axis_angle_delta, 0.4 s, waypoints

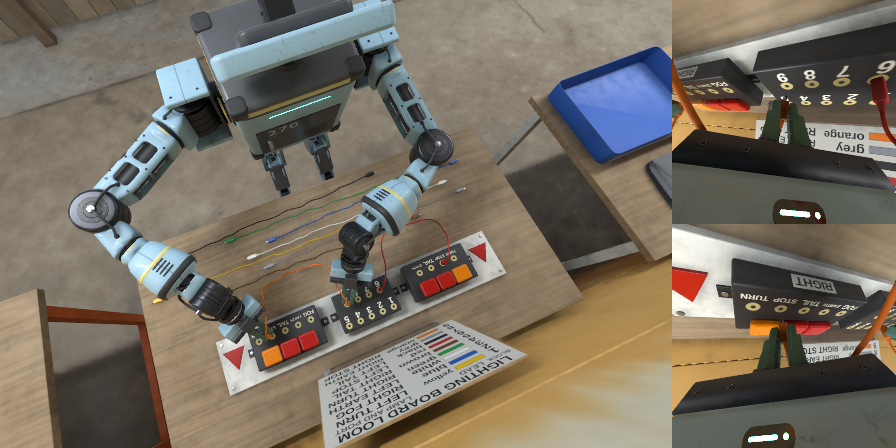R 613 -317 957, 57 31 -76, -48 88 -1, 11. L 619 -71 955, 56 -34 -76, 52 85 0, 11. Base. Camera 689 -137 1885, -30 13 -95, 40 91 0

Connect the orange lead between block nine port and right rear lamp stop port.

right position: 0.0 0.1 -1.7; gripper: 0.0
left position: 0.0 0.0 -1.6; gripper: 0.0
